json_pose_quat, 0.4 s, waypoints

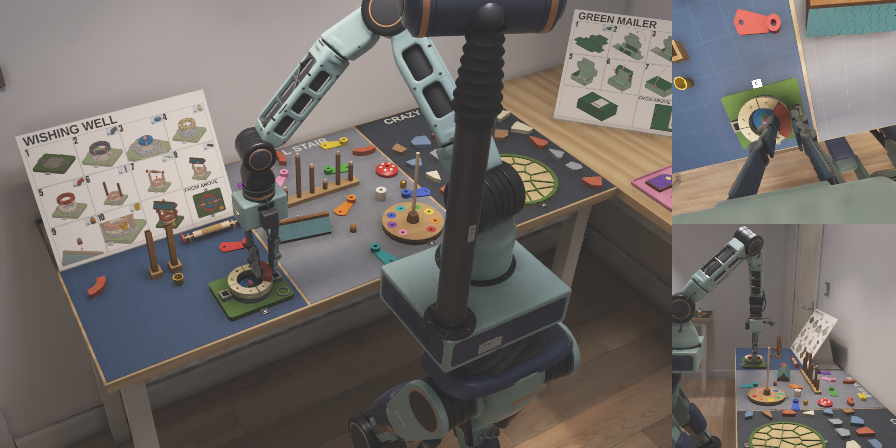R 333 299 868, 0 0 -100, 2 -100 0, 25. Base. Camera -830 766 1957, 69 -38 -62, -48 -88 0
{"arm": {"position": [0.333, 0.299, 0.868], "rotation": [0.002, 1.000, 0.010, -0.001], "gripper": 0.025}, "base": [0.000, 0.000, 0.000]}

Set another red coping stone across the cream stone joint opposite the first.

{"arm": {"position": [0.352, 0.275, 0.910], "rotation": [-0.001, 1.000, 0.013, 0.001], "gripper": 0.034}}
